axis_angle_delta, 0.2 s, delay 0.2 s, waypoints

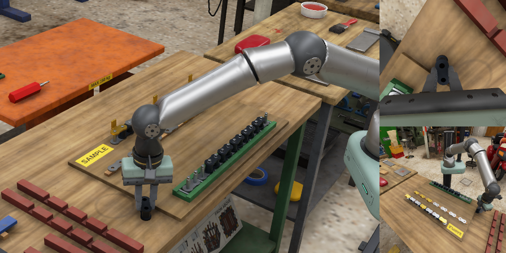R 694 179 28, 0 0 -100, 99 13 0, 21. Camera 727 1237 887, -10 -85 -52, -99 7 8

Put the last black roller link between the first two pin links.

position: -0.1 0.0 1.7; rotation: 0.33 -0.93 -0.19 0.1; gripper: 0.0
